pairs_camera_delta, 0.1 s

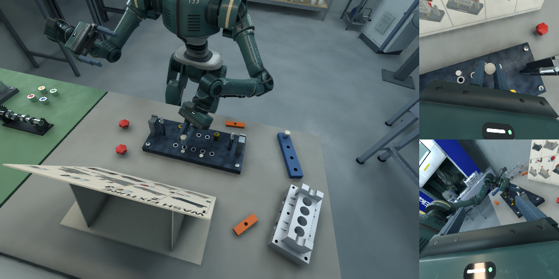R -355 -311 670, 93 36 -13, -38 91 -19, 110. L -92 0 693, -47 83 32, -72 -56 40, 21. Base. Camera 618, 6 -62 -78

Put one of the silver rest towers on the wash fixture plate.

R: position x=+0 y=+0 z=+0 | L: position x=+0 y=+1 z=+2 rotation rx=+0.0 ry=+0.0 rz=+0.0 grip=-21
